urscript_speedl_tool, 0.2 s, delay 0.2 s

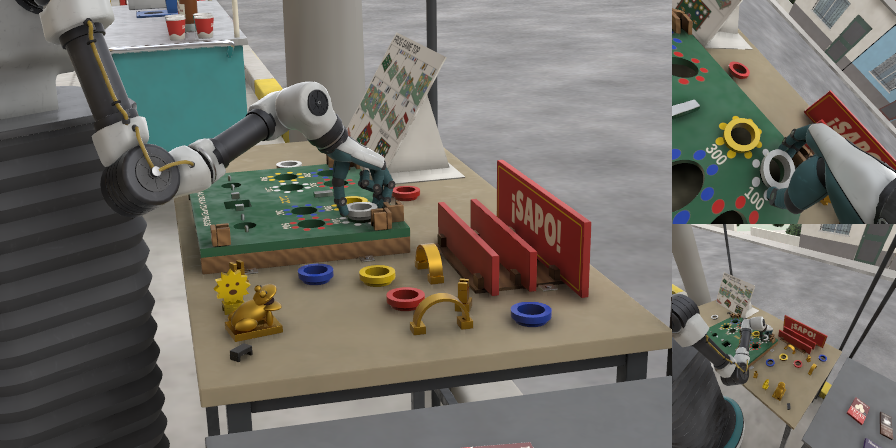R 22 529 1704, 0 100 0, 90 0 43, 50, tips 15 15 125, 24 80 125, 6 79 125, -10 43 56, -22 42 51. Base. Camera 600, -1 31 95, 100 4 0

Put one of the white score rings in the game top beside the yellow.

speedl(in_tool([0.003, -0.001, 0.011, 0.00, 0.00, 0.00]), a=5)
rq_move(124)
set_thumb([-0.005, -0.061, 0.005])
set_index([0.005, 0.035, 0.000])
set_middle([0.000, 0.030, 0.005])
set_ring([0.000, 0.000, 0.000])
set_little([0.000, 0.000, 0.000])
set_base([0.000, 0.000, 0.00])
